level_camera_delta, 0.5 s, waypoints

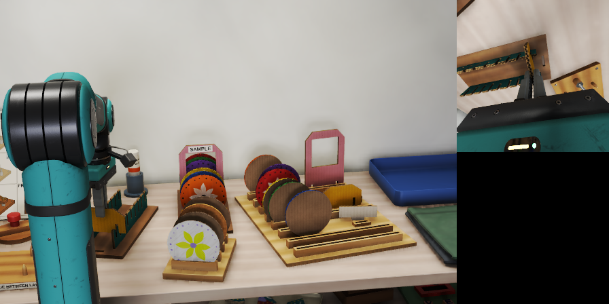R -310 619 1447, -1 100 0, -19 0 -98, 5. Camera 716, -1 32 95, 100 3 0

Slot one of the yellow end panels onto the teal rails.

R491510502500500500495
